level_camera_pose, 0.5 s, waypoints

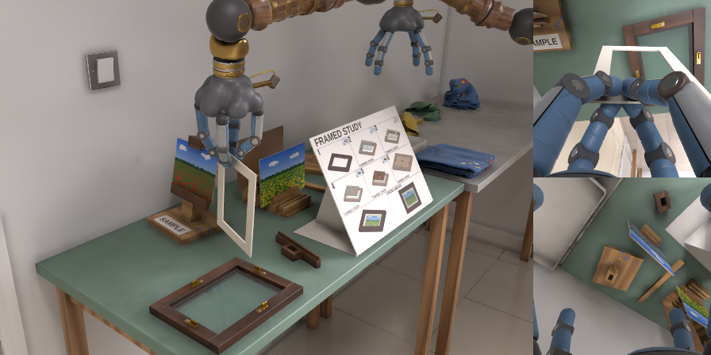R 413 302 1716, 0 100 0, -71 0 -70, 195, tips 0 -110 179, 109 0 179, 0 109 179, -109 0 179. L -77 372 1047, -4 99 15, 99 6 -15, 3, tips 0 12 177, 12 1 177, 0 -11 177, -11 -1 178. Base. Camera 1433, 0 37 93, 100 0 0
R603575679500600500429500430195t500500500i500500500m500500500r500500500 L481593512496599515599506485003t500500500i500500500m500500500r500500500 B500500500

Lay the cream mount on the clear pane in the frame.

L480604490479596485597519486000t500486490i477497485m500523484r525502483
